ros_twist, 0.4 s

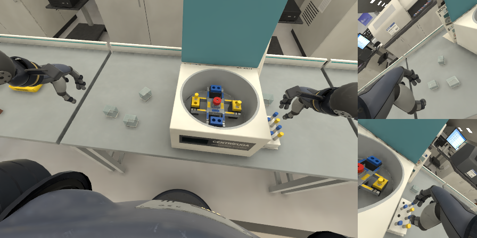R 494 -288 225, 1 0 -100, 100 -5 1, 29, tips 14 25 125, 24 69 125, 7 69 125, -10 40 66, -21 39 60. L 380 420 279, 0 0 -100, -99 -15 0, 44, tips 15 -17 124, 24 -76 126, 7 -76 125, -10 -40 66, -21 -39 59. Base. Camera 117 14 665, 52 11 -85, 21 -98 0

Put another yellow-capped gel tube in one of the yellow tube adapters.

right_twist: {linear: {x: -0.023, y: -0.072, z: -0.046}, angular: {x: -0.01, y: 0.01, z: -0.68}}
right_gripper: {position: 0.028}
right_thumb: {thumb_x: 0.000, thumb_y: 0.000, thumb_z: 0.000}
right_index: {index_x: 0.000, index_y: 0.000, index_z: 0.000}
right_middle: {middle_x: 0.000, middle_y: 0.000, middle_z: 0.000}
right_ring: {ring_x: 0.000, ring_y: 0.000, ring_z: 0.000}
right_little: {little_x: 0.000, little_y: 0.000, little_z: 0.000}
left_twist: {linear: {x: 0.000, y: 0.000, z: 0.000}, angular: {x: 0.00, y: 0.00, z: 0.00}}
left_gripper: {position: 0.043}
left_thumb: {thumb_x: 0.000, thumb_y: 0.000, thumb_z: 0.000}
left_index: {index_x: 0.000, index_y: 0.000, index_z: 0.000}
left_middle: {middle_x: 0.000, middle_y: 0.000, middle_z: 0.000}
left_ring: {ring_x: 0.000, ring_y: 0.000, ring_z: 0.000}
left_little: {little_x: 0.000, little_y: 0.000, little_z: 0.000}
cmd_vel: {linear: {x: 0.000, y: 0.000}, angular: {z: 0.000}}
